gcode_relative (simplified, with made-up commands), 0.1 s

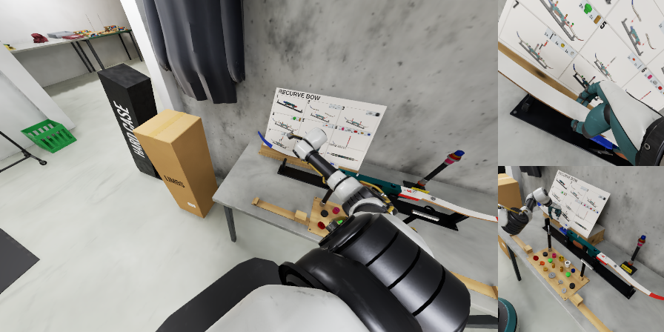R 410 -652 147, -2 0 -100, 52 -85 0, 33, tips 14 23 124, 24 71 125, 6 71 125, -10 43 56, -22 42 51. Base. Head -34 47. Camera 57 -52 756, 56 -38 -73, -57 -82 0

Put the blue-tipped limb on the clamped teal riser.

G91 G1 X0.0 Y0.0 Z0.0 A0.0 B0.0 C0.0 S17.7
